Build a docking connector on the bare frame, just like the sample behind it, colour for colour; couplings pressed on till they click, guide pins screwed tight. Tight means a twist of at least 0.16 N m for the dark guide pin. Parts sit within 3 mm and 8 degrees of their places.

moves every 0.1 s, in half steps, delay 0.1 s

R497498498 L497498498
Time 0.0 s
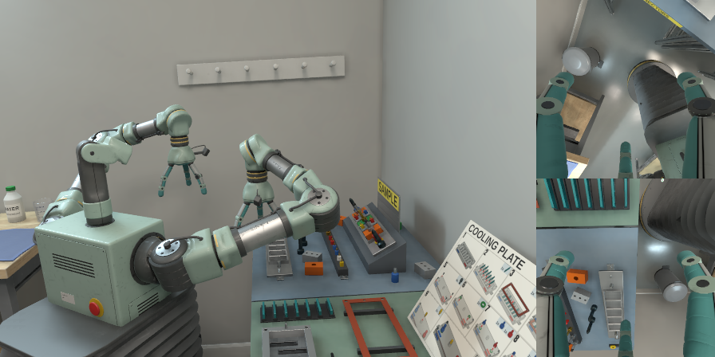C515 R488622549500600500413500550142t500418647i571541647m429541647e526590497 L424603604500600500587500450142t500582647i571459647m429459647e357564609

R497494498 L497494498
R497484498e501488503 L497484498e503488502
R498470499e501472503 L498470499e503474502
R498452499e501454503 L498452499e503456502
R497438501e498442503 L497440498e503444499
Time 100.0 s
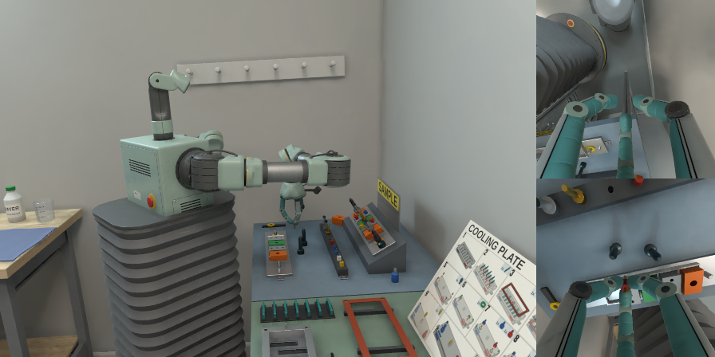C515 R515643623501600500427500432008t500488646i510505646m490506646e544584560 L441637692500600500470500595023t500520647i517490647m483490646e376582720

R396526501500610500500
R418536500500584500500
R450532499502552501500
R474524497
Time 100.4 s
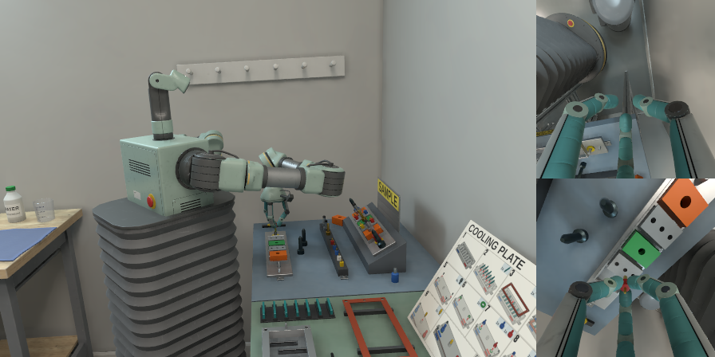C515 R498647624501600499401500487008t500488646i510505646m490506646e541594569 L441637692500600500470500595023t500520647i517490647m483490646e376582720

hold
hold
R499500497
hold
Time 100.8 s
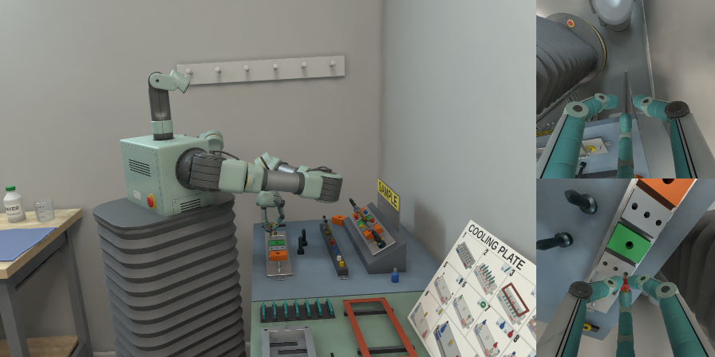C515 R495650624500600500400500499008t500488646i510505646m490506646e539598570 L441637692500600500470500595023t500520647i517490647m483490646e376582720

hold
R499500497
R499502497
R499506497
R499508497
R499512497
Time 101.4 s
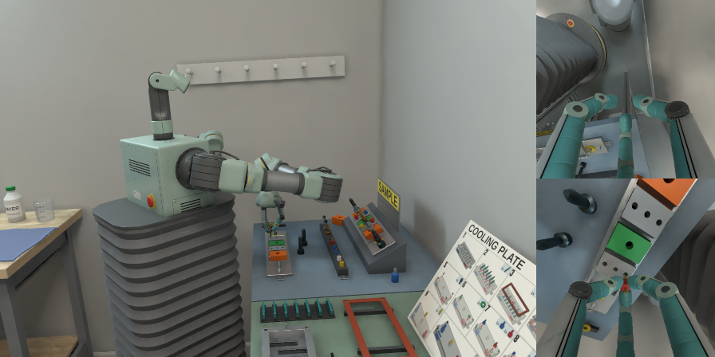C515 R495650624500600500400500499008t500488646i510505646m490506646e539598570 L441637692500600500470500595023t500520647i517490647m483490646e376582720

R499512497
R499514497
R499512497
R499512497
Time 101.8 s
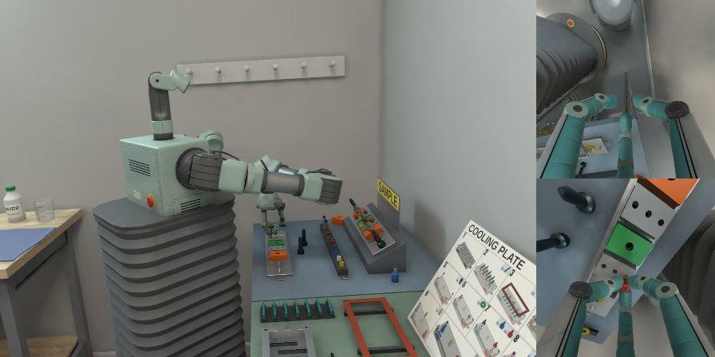C515 R495653624500600500400500499008t500488646i510505646m490506646e539600570 L441637692500600500470500595023t500520647i517490647m483490646e376582720

R499512497
R499512497
R499514497
R499512497
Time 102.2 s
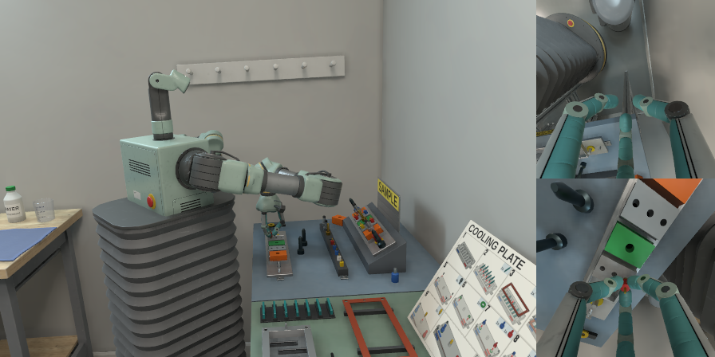C515 R495655624500600500400500499008t500488646i510505646m490506646e539601569 L441637692500600500470500595023t500520647i517490647m483490646e376582720

hold
hold
Rt500510495m512492493
hold
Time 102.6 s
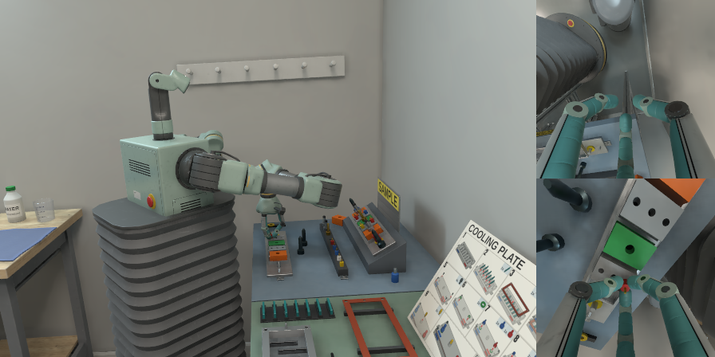C515 R495656624500600500400500499007t500488646i510505646m490505646e538602569 L441637692500600500470500595023t500520647i517490647m483490646e376582720

hold
Rt500505498i493497497m506496497
Rt500501500i500500501m501500500
Rt500498500i501501500m499501500
Rt500497500i502501500m498501500
Rt500496499i503502499m497502499
hold
Rt500499500m498501500
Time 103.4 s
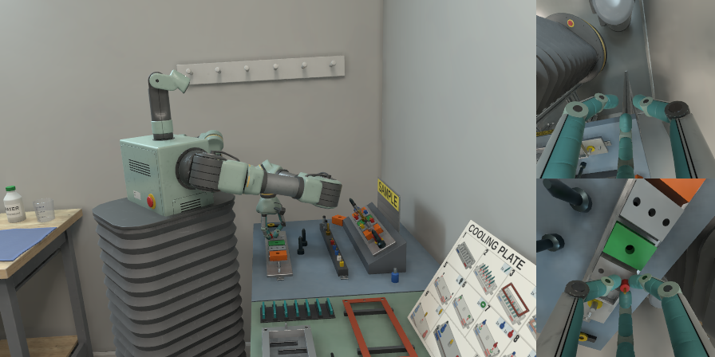C515 R495657624500600500400500499014t500483646i512507646m487507646e538602569 L441637692500600500470500595023t500520647i517490647m483490646e376582720

Ri502501500
R499484497
R499464497
R507444492500504500500i501501500
R520434481500512500500m499501500
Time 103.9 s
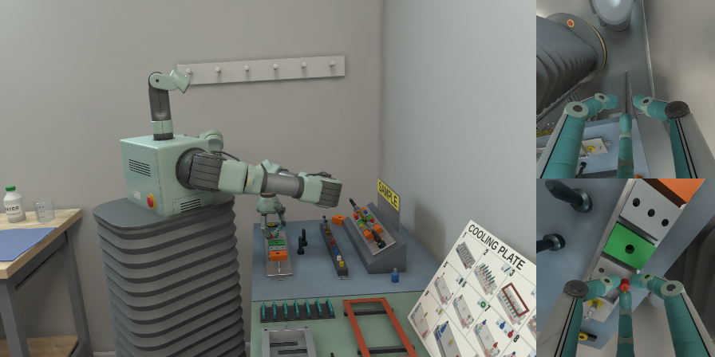C515 R495655624500600500400500499017t500483646i515508646m485508646e539601569 L441637692500600500470500595023t500520647i517490647m483490646e376582720

R545438461500526500500t500499500
R576446435500542500500
R601460414500554500500
R618472401500562500500
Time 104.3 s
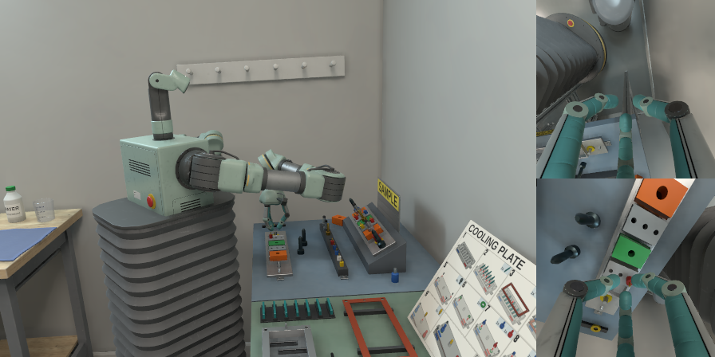C515 R500646620500600500400500509019t500482646i515509646m485509646e542595564 L440637692500600500470500595023t500520647i517490647m483490646e376582720

R626484394500566500500
R627492392500568500500
R629500393498568499500
R627508392498568499500
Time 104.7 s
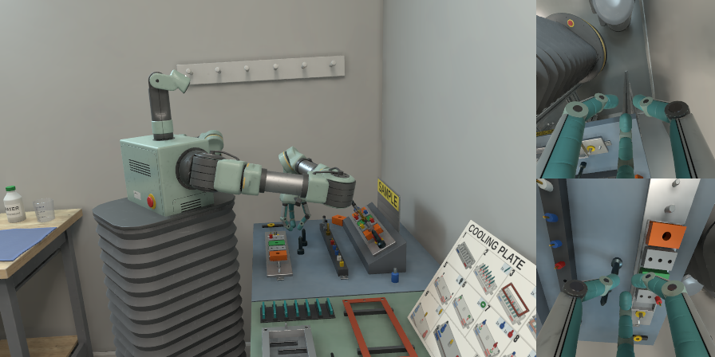C515 R519643605500600500409500542019t500482646i515509646m485509646e544593539 L441637692500600500470500595023t500520647i517490647m483490646e376582720

R626516394498568499500
R623526395500568500500
R610538406501560498500
R589550424501548498500
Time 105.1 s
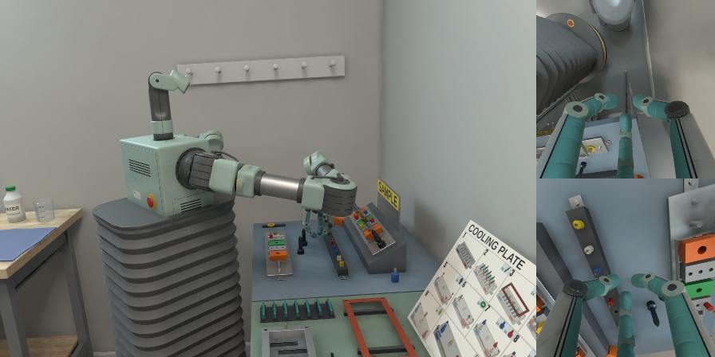C515 R539645589499600500430500572019t500482646i515509646m485509646e540591518 L441637692500600500470500595023t500520647i517490647m483490646e376582720

R559556448499532497500
R532556472
R511552488
R502546497
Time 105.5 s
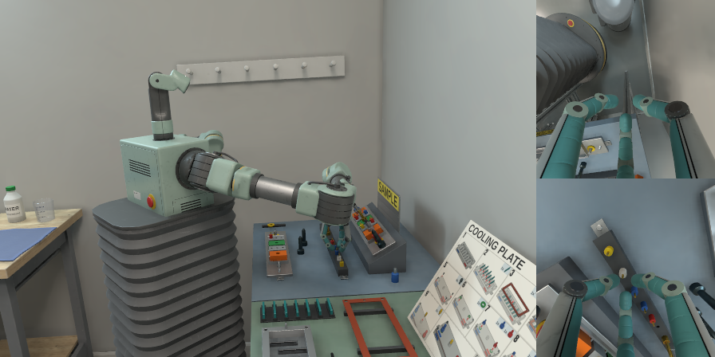C515 R551653579500600500447500585019t500482646i515509646m485509646e536593510 L441637692500600500470500595023t500520647i517490647m483490646e376582720

R498534499
hold
R497508498500500500500
hold
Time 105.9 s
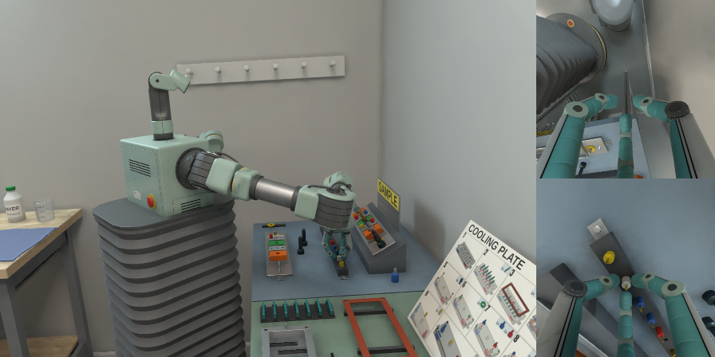C515 R551660578500600500448500585019t500482646i515509646m485509646e535596510 L441637692500600500470500595023t500520647i517490647m483490646e376582720

hold
hold
Rt500503500i497499500m503498500
Rt500504500i497498500
Ri497498500m504498500
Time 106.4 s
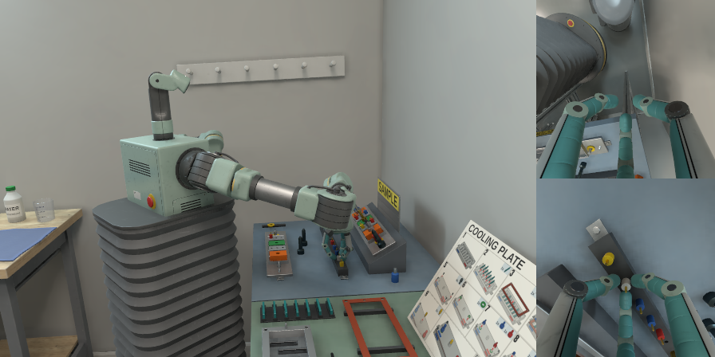C515 R551660578500600500448500585017t500484646i514508646m486508646e535596510 L441637692500600500470500595023t500520647i517490647m483490646e376582720

Rt500504500i497498500m504498500
Rt500504500i497498500m504498500
Rt500500501i499499500m504498500
Rt500502498i496498497m504497497
Rt500507496i491495494m509494494
